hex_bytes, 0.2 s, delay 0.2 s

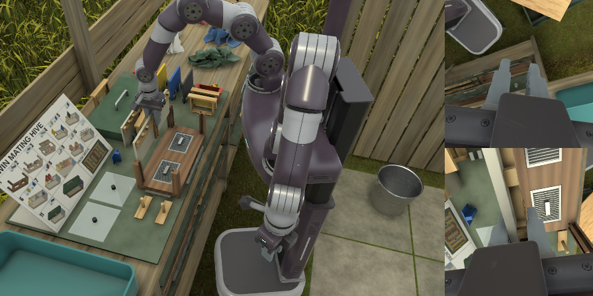R -230 927 1007, 2 100 1, 96 -1 -26, 23. L 146 817 424, 1 100 -1, -72 0 -69, 24. Base. Camera 1151, 2 73 68, 100 -3 0

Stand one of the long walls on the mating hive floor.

7FF7FE932800800800FFF8027FC7FF800800800BE9800800800
